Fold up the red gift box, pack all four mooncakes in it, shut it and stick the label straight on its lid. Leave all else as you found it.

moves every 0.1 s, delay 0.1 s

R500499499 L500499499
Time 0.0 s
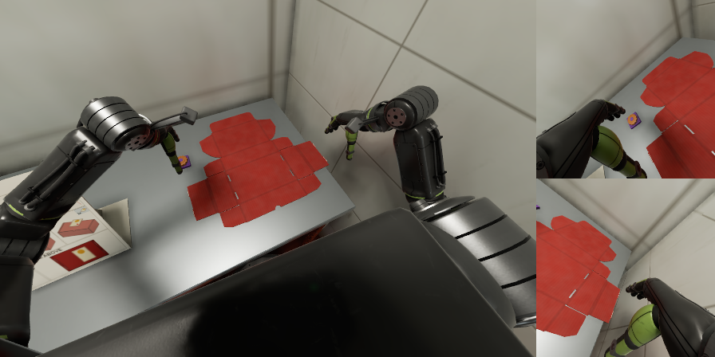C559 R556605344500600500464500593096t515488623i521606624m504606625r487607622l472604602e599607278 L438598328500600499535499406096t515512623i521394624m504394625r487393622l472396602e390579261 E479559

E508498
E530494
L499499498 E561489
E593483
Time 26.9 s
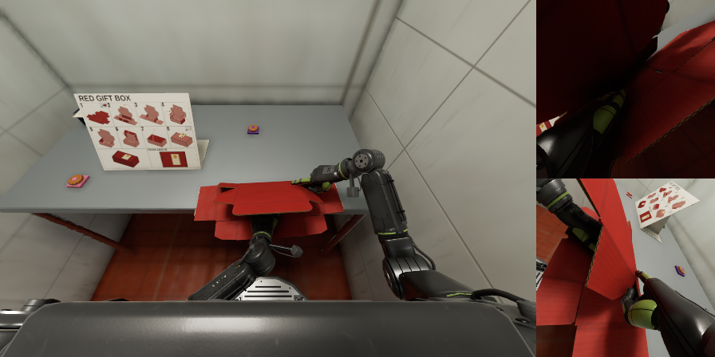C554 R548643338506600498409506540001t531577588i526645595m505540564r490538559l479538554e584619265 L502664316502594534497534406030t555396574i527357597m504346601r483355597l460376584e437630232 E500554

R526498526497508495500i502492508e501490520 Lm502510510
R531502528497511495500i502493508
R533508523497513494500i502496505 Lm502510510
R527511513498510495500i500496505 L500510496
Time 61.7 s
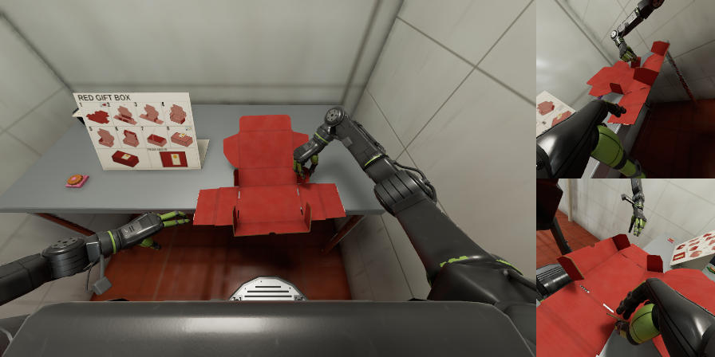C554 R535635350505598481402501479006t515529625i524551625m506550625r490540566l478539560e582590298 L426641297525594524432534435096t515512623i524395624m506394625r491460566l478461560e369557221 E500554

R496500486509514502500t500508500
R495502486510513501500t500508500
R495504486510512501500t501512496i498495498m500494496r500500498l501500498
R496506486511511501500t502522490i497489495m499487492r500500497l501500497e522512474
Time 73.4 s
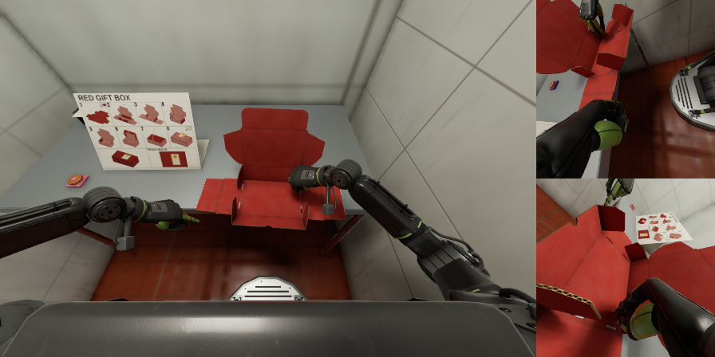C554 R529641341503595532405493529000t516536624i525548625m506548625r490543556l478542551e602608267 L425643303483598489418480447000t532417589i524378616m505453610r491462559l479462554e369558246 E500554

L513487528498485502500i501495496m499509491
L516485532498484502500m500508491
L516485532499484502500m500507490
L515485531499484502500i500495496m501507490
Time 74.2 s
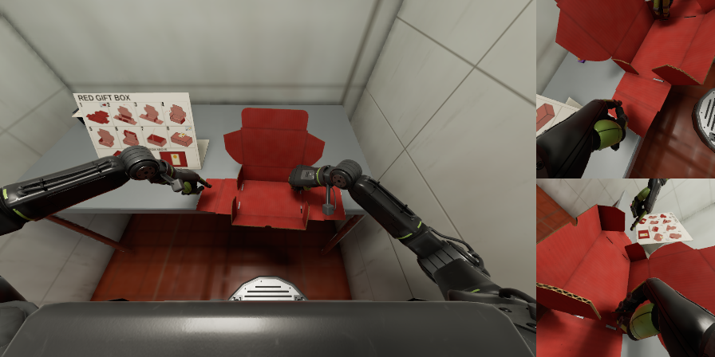C554 R529641341503595532405493529000t516536624i525548625m506548625r490543556l478542551e601608267 L437634329486596474453470417000t532417587i525375614m505470584r491462559l479462554e378567270 E500554

L519500525496484502500i501495496m500500494
L518502524496485502500i500495496m500499495
L515507520497488502500i500495496m500499496
L510518513498492501500i500495496m500498496
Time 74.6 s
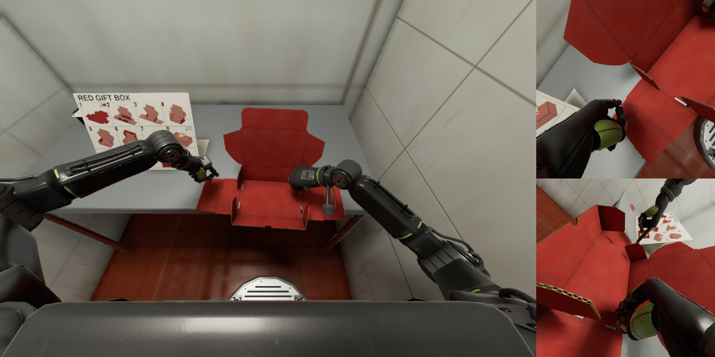C554 R529641341503595532405493529000t516536624i525548625m506548625r490543556l478542551e601608266 L445635339490593465473464411000t532417587i525373613m505470577r491462559l479462554e387571283 E500554

L506526506499495501500i501495496m500498496
L502526498i501495496m500498496
L500519493i501495496m500498497
L498512487i500495496m500498497
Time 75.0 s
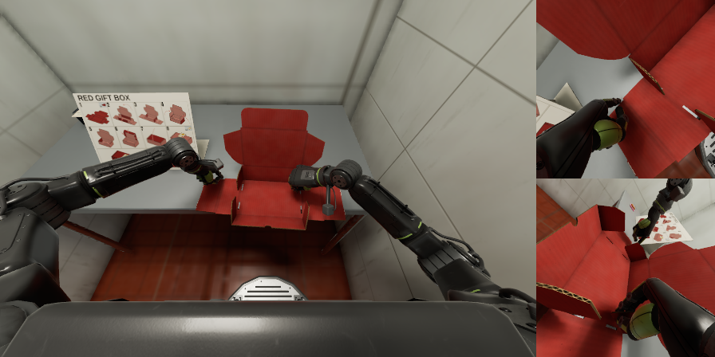C554 R529641341503595532405493529000t516536624i525548625m506548625r490543556l478542551e601608266 L446646340491593464478463410000t532417587i525368609m505467572r491462559l479462554e390576284 E500554

L497508483i500495496m500498497
L497506484i501496495m500497497
L498503487i503496495m500497497
Li504496495m500497497
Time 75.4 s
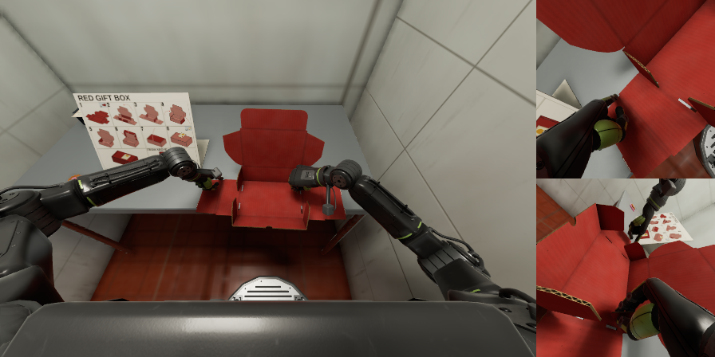C554 R529641341503595532405493529000t516536624i525548625m506548625r490543556l478542551e601608267 L445647335492594466478465409000t532417587i525359600m505464568r491462559l479462554e387577281 E500554

Li505496495m500497497
Li504496495m500497497
Li503496495
Rt503529486m499486491 L501497500i502496495
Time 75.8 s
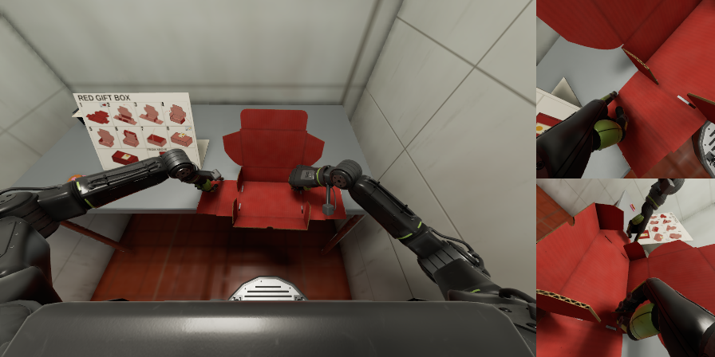C554 R529641341503595532405493529000t516536624i525548625m506548625r490543556l478542551e601608267 L445648334491593465478464409000t532417587i529354594m505460564r491462559l479462554e387577280 E500554

L501490504498501500500i499498497
L501483507498501500500i497502502
L501481504i497506508
L501484501i498506508
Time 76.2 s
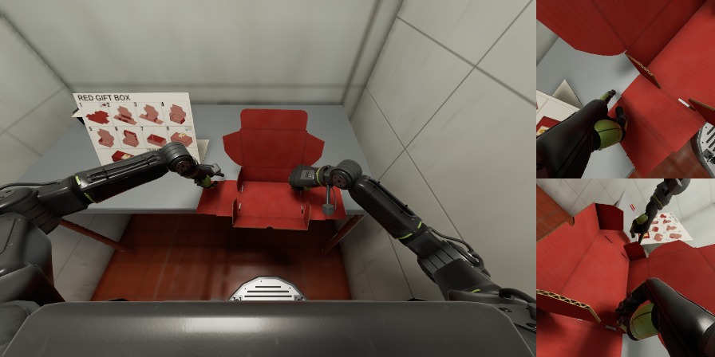C554 R529641341503595532405493529000t516536624i525548625m505548625r490543556l478542551e601608266 L445642336491592463477462410000t532417587i527355595m505460564r491462559l479462554e388575282 E500554

L500491499
hold
Li500500499
Li500499499
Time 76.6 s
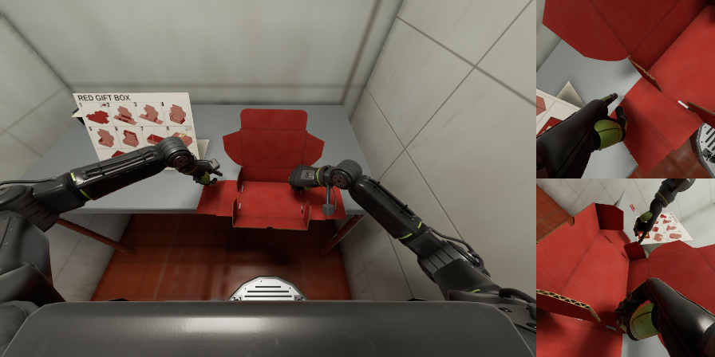C554 R529641341503595532405493529000t516536624i525548625m505548625r490543556l478542551e601608267 L445640336491592463477462411000t532417587i526359600m505460564r491462559l479462554e388574282 E500554

Lt496527526i499532521m500498529r500497507l500499503
Lt487578538i498541525m500459559
Lt488582532i498525516m501434555l500500503
Ri494485492 Lt488561511i499508505
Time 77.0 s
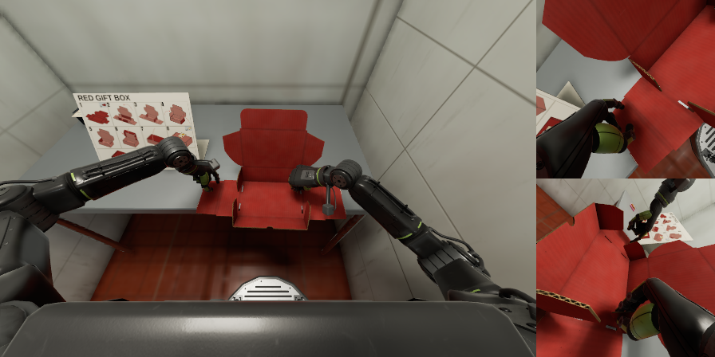C554 R529641341503595532405493529000t516536624i525548625m505548625r490543556l478542551e601608267 L445640336491592463477462411055t522480627i524393623m505426622r491460566l479462557e388574282 E500554

Lt493531497i499504502l500500501
Lt496514496i499503501m500490499
Ll500499501
Li500499500
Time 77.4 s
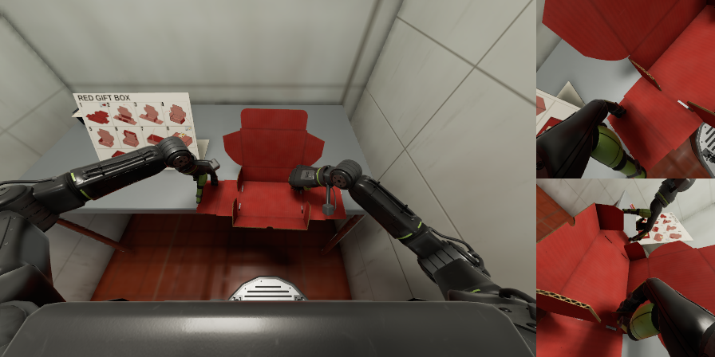C554 R529641341503595532405493529000t515536624i523548625m505549625r490543556l478542551e601608267 L445640336491592463477462411096t515511623i523395624m506394625r491459566l479462559e388574282 E500554

hold
Lt500501500l500500501
Rt503529487i496484491
hold
Li500499500
hold
